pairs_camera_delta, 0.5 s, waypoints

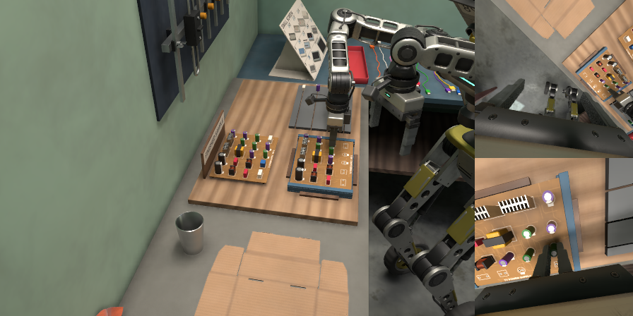R 306 -55 1458, 3 80 60, 21 -59 78, 13. L 338 -51 1008, 3 80 60, -32 -56 76, 110. Base. Camera 905, -3 -80 -60

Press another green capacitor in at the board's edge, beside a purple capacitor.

R: position x=+0 y=+1 z=+1 rotation rx=+0.1 ry=+0.3 rz=-0.4 grip=+15 | L: position x=-3 y=+1 z=+0 rotation rx=+0.0 ry=+0.1 rz=-0.1 | base forward=+0 left=+0 turn_left=+0.0
